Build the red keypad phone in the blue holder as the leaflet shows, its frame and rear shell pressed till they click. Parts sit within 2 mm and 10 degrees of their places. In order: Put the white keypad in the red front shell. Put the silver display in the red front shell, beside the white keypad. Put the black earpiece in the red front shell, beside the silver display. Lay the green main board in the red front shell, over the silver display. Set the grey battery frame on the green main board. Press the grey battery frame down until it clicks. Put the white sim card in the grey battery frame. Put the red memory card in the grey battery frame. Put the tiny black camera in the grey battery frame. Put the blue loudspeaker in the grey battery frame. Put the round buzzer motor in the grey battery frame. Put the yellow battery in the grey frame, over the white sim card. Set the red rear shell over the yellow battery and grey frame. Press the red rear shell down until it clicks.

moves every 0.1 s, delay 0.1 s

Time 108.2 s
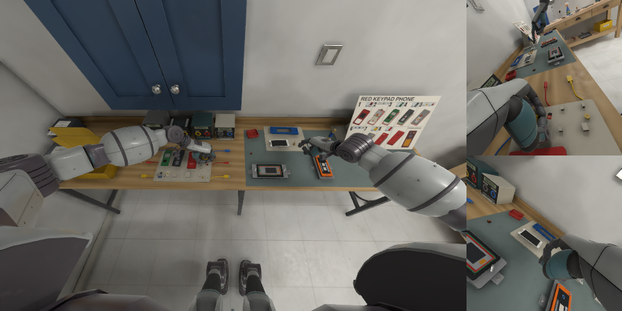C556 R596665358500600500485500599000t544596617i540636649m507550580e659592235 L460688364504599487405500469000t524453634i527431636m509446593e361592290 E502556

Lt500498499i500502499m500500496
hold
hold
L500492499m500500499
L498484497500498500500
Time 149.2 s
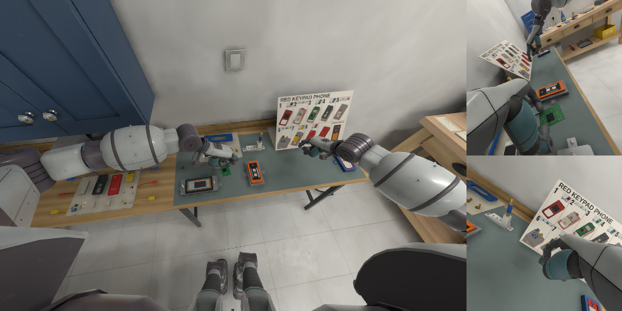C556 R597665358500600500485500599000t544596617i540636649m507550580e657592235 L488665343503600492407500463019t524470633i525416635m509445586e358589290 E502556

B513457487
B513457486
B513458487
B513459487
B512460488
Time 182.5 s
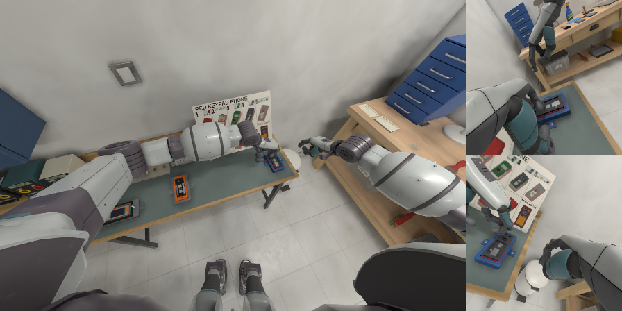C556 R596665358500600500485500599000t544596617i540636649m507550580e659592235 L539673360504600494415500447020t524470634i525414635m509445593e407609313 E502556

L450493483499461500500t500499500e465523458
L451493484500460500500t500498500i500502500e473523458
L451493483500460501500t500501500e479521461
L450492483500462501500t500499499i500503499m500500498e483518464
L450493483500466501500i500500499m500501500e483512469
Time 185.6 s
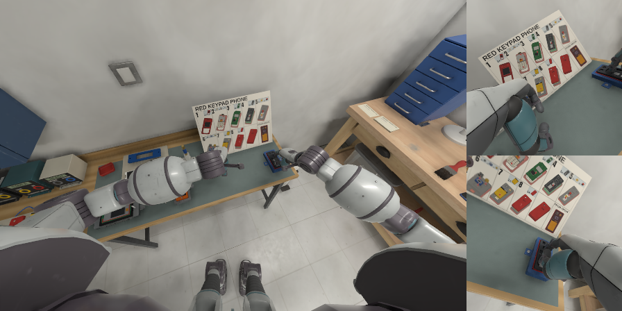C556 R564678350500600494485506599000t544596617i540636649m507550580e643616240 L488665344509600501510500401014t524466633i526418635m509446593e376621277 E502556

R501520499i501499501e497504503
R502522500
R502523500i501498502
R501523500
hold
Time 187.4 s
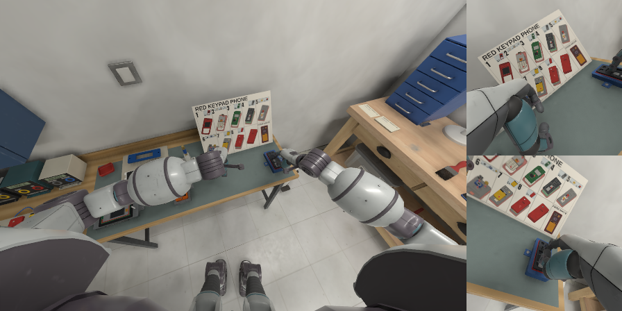C557 R564676349499600497486503599000t544596617i543634650m507550580e644614238 L488664342509600501510500401014t524466633i526418635m509446593e376621276 E502556

R548482511500500499500i497502499
R552491512502500500500
R550496512502500501500
R545496511503500501500i500501500
R536496509
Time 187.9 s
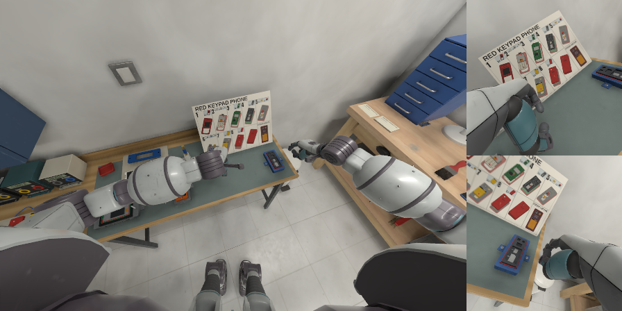C556 R585667356500600498485502599000t544596617i540635649m507550580e654599237 L488664343509600501510500401014t524466633i526418635m509446593e376621277 E502556

R529498506
R520499505
R514500503
R507501502
R503501500
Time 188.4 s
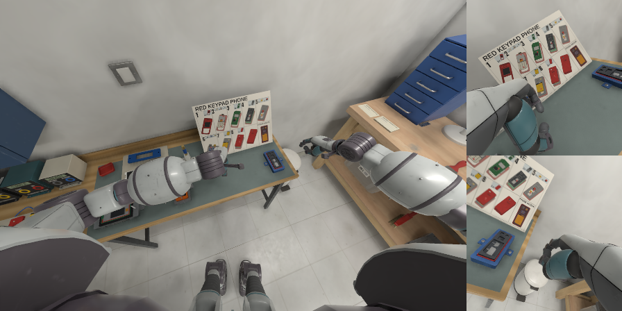C556 R599665359500600500485500599000t544596617i540636650m507550580e659592235 L488664343509600501510500401014t524466633i526418635m509446593e376621276 E502556

R500501499501501500500
hold
R500502499500500500500
R500501500
hold
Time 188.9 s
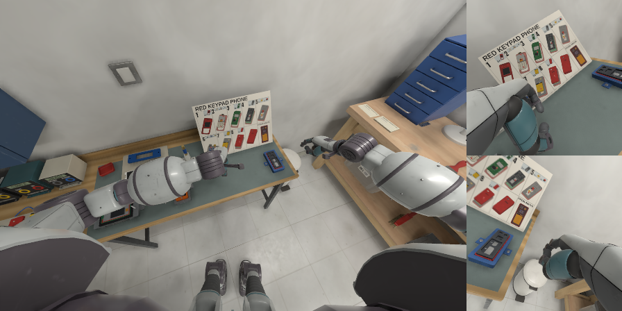C556 R600665359500600500486500599000t544596617i540636650m507550580e659591234 L488664343509600501510500401014t524466633i526418635m509446593e376621277 E502556

hold
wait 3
R500502500
hold
hold
hold
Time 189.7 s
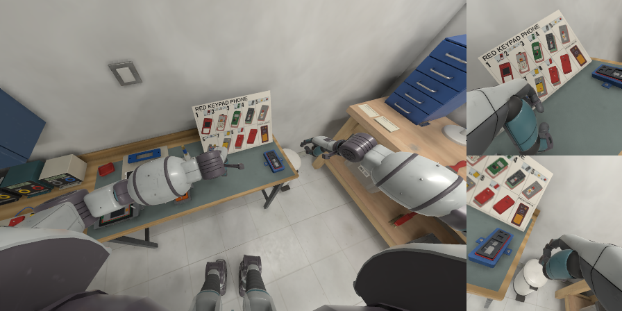C556 R600665359500600500486500599000t544596617i540636650m507550580e659592235 L488664343509600501510500401014t524466633i526418635m509446593e376621276 E502556

hold
B500501500
B499504501
R499500499 B498506502
B497509504
B496511505
R500500500 B495514505
B495517506
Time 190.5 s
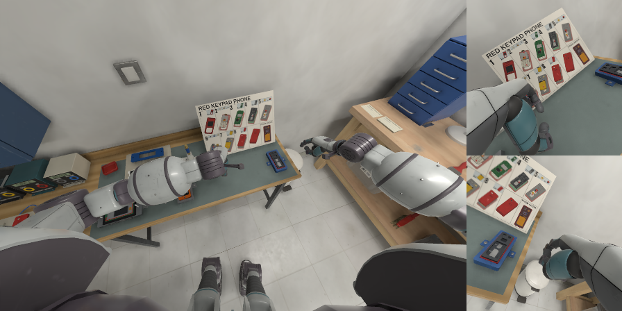C556 R599665359500600500486500599000t544596617i540636650m507550580e659592234 L488665343509600501510500401014t524466633i526418635m509446593e376621276 E502556

B494519507
B493521508
B492523508
B492526509
B491528510
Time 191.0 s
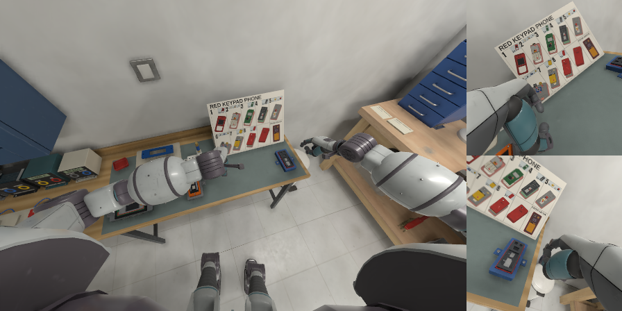C556 R600665359500600500486500599000t544596617i540636650m507550580e659592234 L488665343509600501510500401014t524466633i526418635m509446593e376621276 E502556

B490530511
B489532512
B489534512
B489535513
B488536513
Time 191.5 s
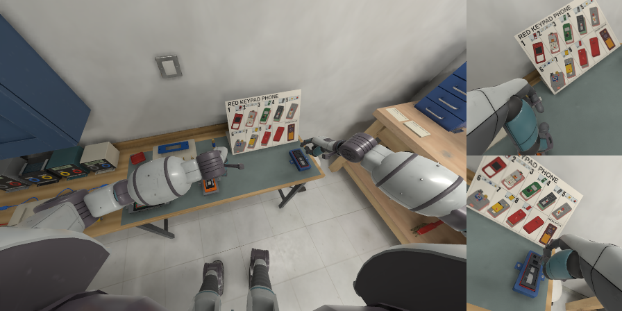C556 R600665359500600500486500599000t544596617i540636650m507550580e659592234 L488665343509600501510500401014t524466633i526418635m509446593e376621276 E502556

B487537514
B487539514
B487540515
B486541515
B486542515
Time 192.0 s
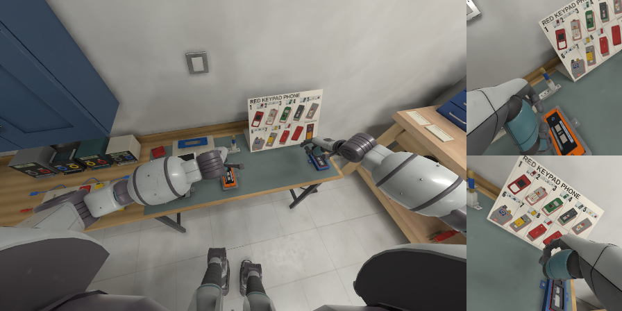C556 R600665359500600500486500599000t544596617i540636650m507550580e659592235 L488665343509600501510500401014t524466633i526418635m509446593e376621276 E502556

B486543515
B486543516
B486543516
B486543516
B486543516
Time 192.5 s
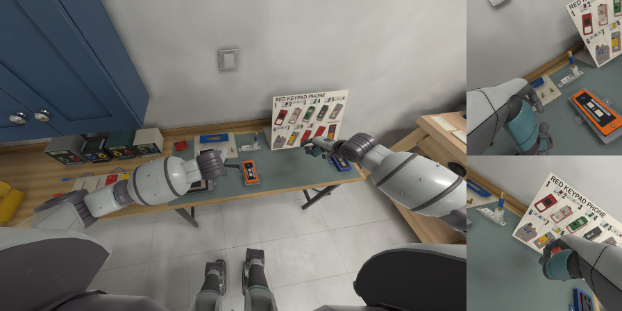C556 R600665359500600500486500599000t544596617i540636650m507550580e659592234 L488665343509600501510500401014t524466633i526418635m509446593e376621276 E502556

B485542516
B485542515
B486542515
B487541515
B487540515
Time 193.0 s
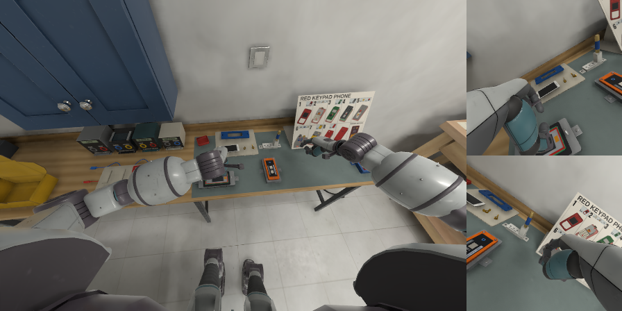C556 R600665359500600500486500599000t544596617i540636650m507550580e659592235 L488665343509600501510500401014t524466633i526418635m509446593e376621277 E502556

B487539514
B487538514
B488537514
B488535513
B489534512
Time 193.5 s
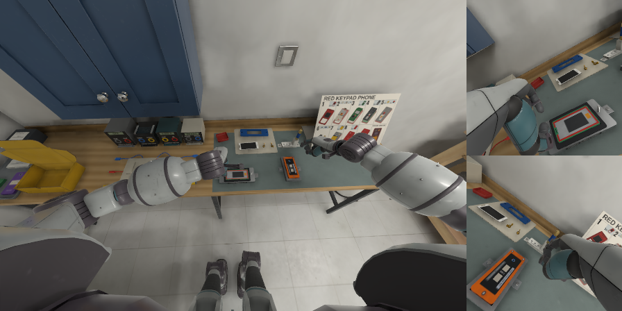C556 R600665359500600500486500599000t544596617i540636650m507550580e659592235 L488665343509600501510500401014t524466633i526418635m509446593e376621276 E502556

B489532511
B490530511
B491528511
B492526510
B492524509
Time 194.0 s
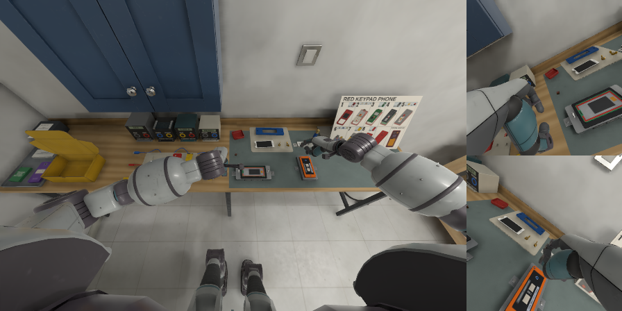C556 R600665359500600500486500599000t544596617i540636650m507550580e659592235 L488665343509600501510500401014t524466633i526418635m509446593e377621277 E502556

B493521508
B494519507
B495517506
B495515505
B496512504
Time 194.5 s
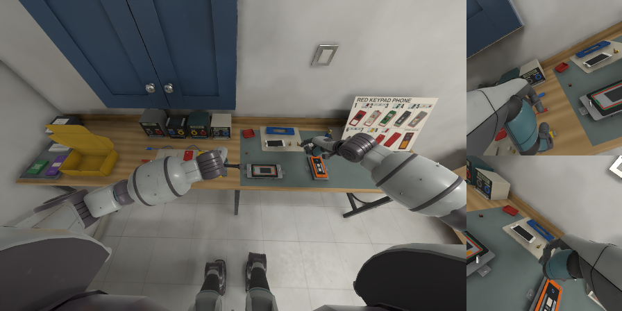C556 R600665359500600500486500599000t544596617i540636650m507550580e659592235 L488665343509600501510500401014t524466633i526418635m509446593e376621276 E502556

B497509503
B498506502
B499504502
hold
hold
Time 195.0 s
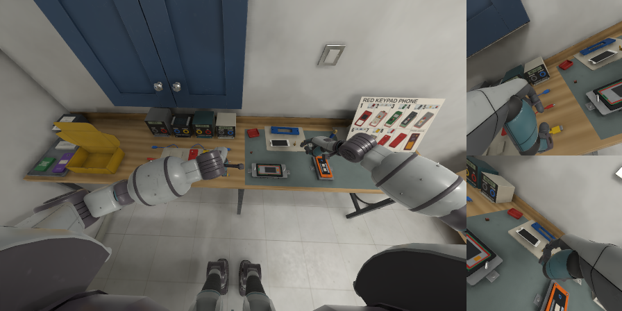C556 R600665359500600500486500599000t544596617i540636650m507550580e659592235 L488665343509600501510500401014t524466633i526418635m509446593e376621276 E502556

hold
hold
L493501500
L485502501
L473504503
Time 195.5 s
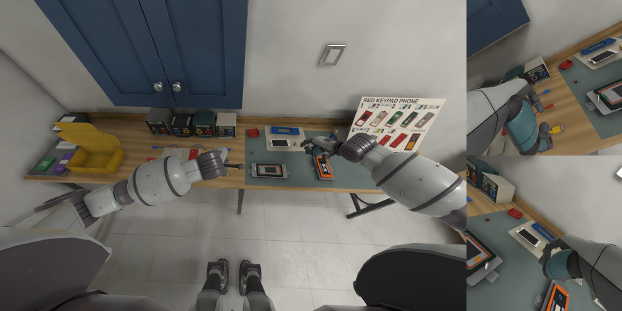C556 R600665359500600500486500599000t544596617i540636650m507550580e659592234 L487665343509600501510500401014t524466633i526418635m509446593e376621276 E502556

L464504504
L453505505e462472481
L448506505e459467479
L445507506e459464477
L445508506500501500500
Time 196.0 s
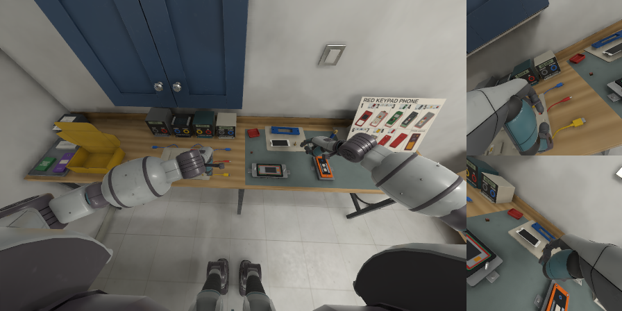C556 R600665359500600500486500599000t544596617i540636650m507550580e659592235 L468667345509600501510500400014t524466633i526418635m509446593e360610268 E502556

L445507506
L445507505
L445507505
L445506506e474462481
L445508506500501500500e477462483
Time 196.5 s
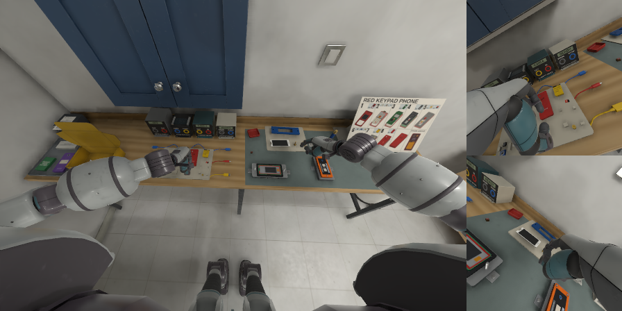C556 R600665359500600500486500599000t544596617i540636650m507550580e659592235 L440671348509600501509500400014t524466633i526418635m509446593e344593256 E502556

L446507506
L450507505
L456508504
L466511504
L476514503
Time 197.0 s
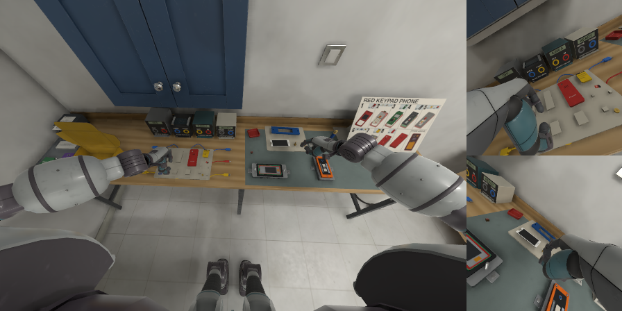C556 R600665359500600500486500599000t544596617i540636650m507550580e659591234 L414674350509600501508500400014t524466633i526418635m509446593e335577247 E502556

L487515501
L496512501
L500507500
L501503500
hold
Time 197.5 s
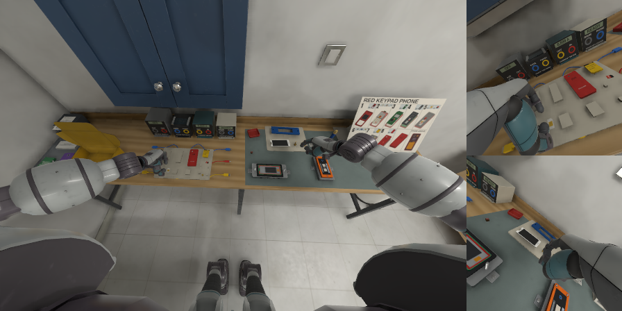C556 R600665359500600500486500599000t544596617i540636650m507550580e659591234 L407681351509600501508500400014t524466633i526418635m509446593e335576246 E502556

hold
hold
L502504500
L504508500
L505513499
L504515499
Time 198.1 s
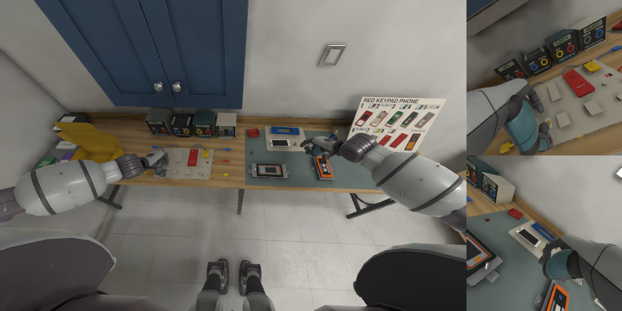C556 R600665359500600500486500599000t544596617i540636650m507550580e659591234 L408683351509600501508500400014t524466633i526418635m509446593e335578246 E502556

L503513499
L501509500
hold
L500502500
hold
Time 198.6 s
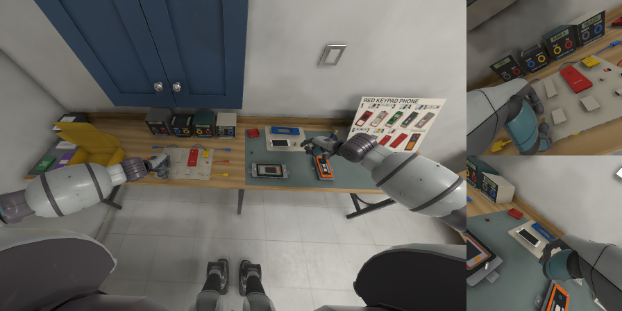C556 R600665359500600500486500599000t544596617i540636650m507550580e659591234 L409688350509600501508500400014t524466633i526418635m509446593e337582247 E502556

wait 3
L500501500
L500502500
hold
L500502500
hold
hold
Lt500499500i500501500
Lt500495500i500504500
hold
Li500504500
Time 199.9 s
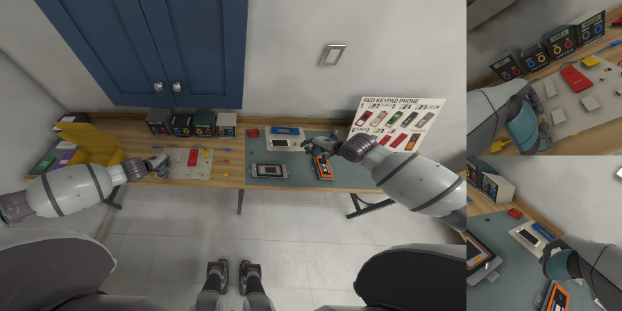C556 R600665359500600500486500599000t544596617i540636650m507550580e659592234 L409688351508600501508501400012t524464633i526419635m509446593e337582247 E502556

Li500504500
Lt500503500i500501500
Lt500502500m500500498
L500501499t500500499i500501500m500500497
Lm500500496
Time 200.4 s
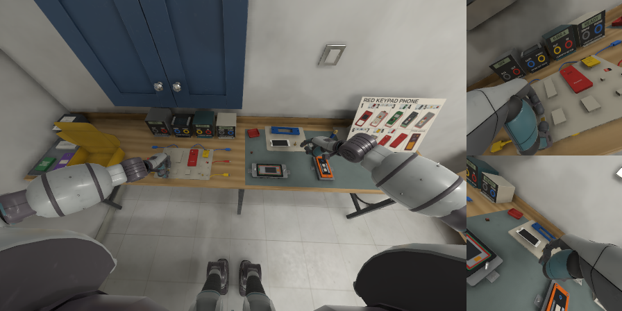C556 R600665359500600500486500599000t544596617i540636650m507550580e659592234 L409688351508600501508501400009t524463633i526422635m509446592e337582247 E502556

hold
Li500501500
Lm500500499
hold
hold
L500494500
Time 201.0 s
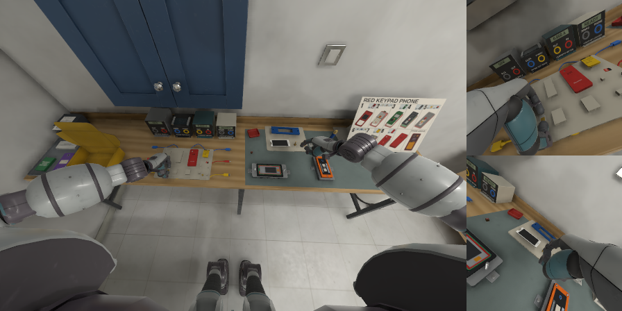C556 R600665359500600500486500599000t544596617i540636650m507550580e659591234 L409688350508600501508500400008t524462632i526422635m509446588e337582247 E502556

L501485500
L505473500
L513467499i500501500
L529471497499499500500
L545481495499497500500
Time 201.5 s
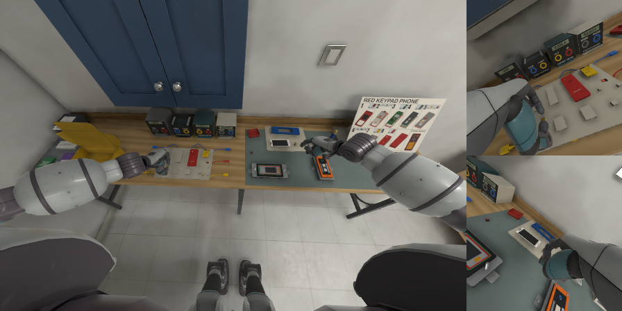C556 R600665359500600500486500599000t544596617i540636650m507550580e659591234 L413677350508600501508501400008t524463632i526422635m509446588e335578246 E502556

L555489493499495500500t500499500i500502499e517533517
L556491494500493500500e522538519
L556491494500491500500e527543521
L557492493500490500500e533547522
L557493493499490500500i500501500e538549524
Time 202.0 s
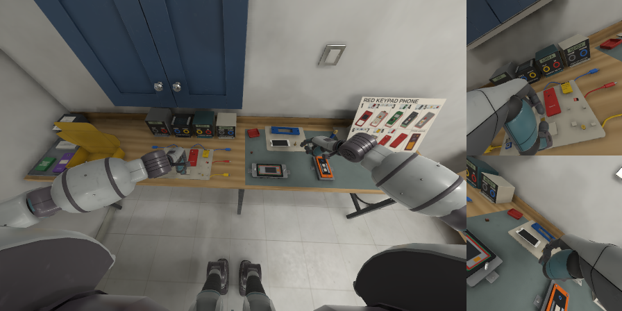C556 R600665359500600500486500599000t544596617i540636650m507550580e659591234 L440671347509600502520500402008t524463633i526423635m509446588e344593254 E502556

L557492494500490501500e544548525
L556492494500490501500e548546525
L556492494500491501500e551543525
L552494494499492500500t500498500e550538524
L548494494499494500500e546532521
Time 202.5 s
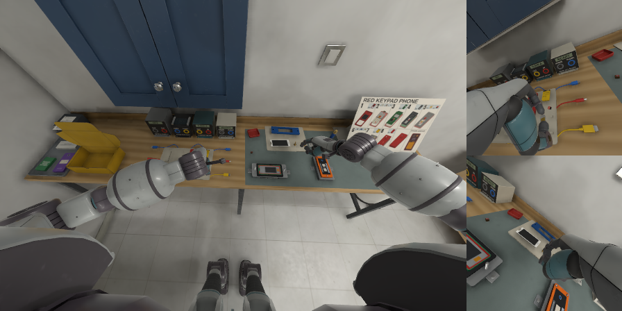C556 R600666359500600500486500599000t544596617i540636650m507550580e659592235 L468667344509600503536500407008t524463633i526423635m509446588e365617267 E502556

L539494496i500502499e539523517
L531495497500498501500e531516514
L522498497
L515499498
L508499499
